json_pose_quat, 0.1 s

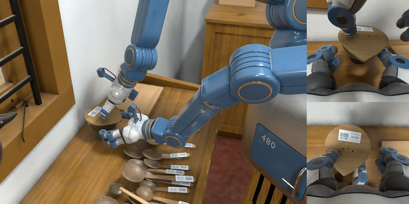R 461 -425 892, 29 -42 -86, -76 -65 7, 81, tips 0 -52 118, 15 51 119, -15 52 119. L 472 -382 838, 57 -79 -23, -79 -60 13, 80, tips 0 53 117, 15 -51 117, -15 -50 117. Camera 731 377 1448, -39 -74 -55, -89 46 -1
{"right": {"position": [0.461, -0.425, 0.892], "rotation": [0.139, 0.880, -0.395, 0.225], "gripper": 0.081, "thumb": [0.000, -0.052, 0.118], "index": [0.015, 0.051, 0.119], "middle": [-0.015, 0.052, 0.119]}, "left": {"position": [0.472, -0.382, 0.838], "rotation": [0.319, 0.720, -0.312, 0.531], "gripper": 0.080, "thumb": [0.000, 0.053, 0.117], "index": [0.015, -0.051, 0.117], "middle": [-0.015, -0.050, 0.117]}}

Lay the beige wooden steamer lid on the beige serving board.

{"right": {"position": [0.453, -0.432, 0.893], "rotation": [0.141, 0.876, -0.402, 0.224], "gripper": 0.076, "thumb": [0.000, -0.052, 0.117], "index": [0.015, 0.053, 0.118], "middle": [-0.015, 0.052, 0.118]}, "left": {"rotation": [0.319, 0.721, -0.312, 0.530], "gripper": 0.078, "thumb": [0.000, 0.052, 0.117], "index": [0.015, -0.050, 0.117], "middle": [-0.015, -0.048, 0.117]}}
